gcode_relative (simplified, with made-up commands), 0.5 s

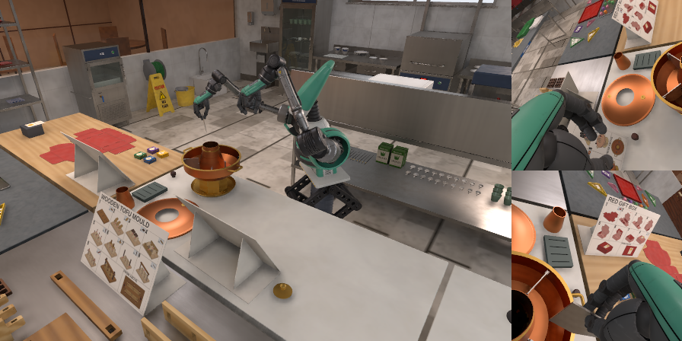R 603 -181 377, -3 0 -100, 100 0 -3, 0, tips 15 40 123, 24 52 125, 5 53 125, -10 43 56, -22 42 51. L 425 213 527, 0 -1 -100, -99 16 0, 24, tips 15 -27 125, 24 -66 125, 6 -66 125, -10 -40 66, -22 -39 60. Base. Camera 675 1521 981, -18 -86 -48, -98 21 0

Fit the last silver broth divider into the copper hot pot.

T1 G91 G1 X-67.7 Y17.6 Z-11.4 A0.3 B-0.4 C-16.8 S0.0
T2 G91 G1 X0.0 Y0.0 Z0.0 A0.0 B0.0 C0.0 S23.9
